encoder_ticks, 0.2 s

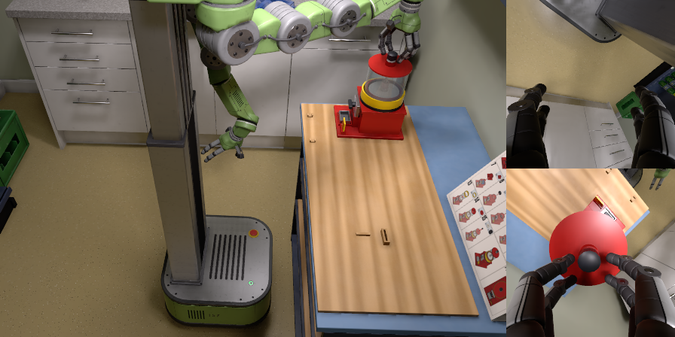R joints -37 79 -5 29 51 -134 -48, 585 186 1142, -5 -1 -100, -70 71 3, 45, tips 18 -30 147, 18 31 147, -18 30 146, -18 -30 146. L joints -3 -47 50 22 147 64 -151, -2 258 611, -44 24 -87, -80 -55 25, 126, tips 18 74 147, 18 -74 147, -18 -74 147, -18 74 147. Torso joints 814. Base. Camera 176 -1183 1939, -2 71 -70, 100 4 1
1631,2949,1992,2382,2630,522,1505,45,18,-30,147,18,31,147,-18,30,146,-18,-30,146,2016,1518,2621,2303,3722,2774,329,126,18,74,147,18,-74,147,-18,-74,147,-18,74,147,814,0,0,2048

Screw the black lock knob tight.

1620,2934,1991,2416,2646,485,1204,45,18,-30,147,18,31,147,-18,30,146,-18,-30,147,2014,1518,2621,2303,3722,2774,329,126,18,74,147,18,-74,147,-18,-74,147,-18,74,147,814,0,0,2048
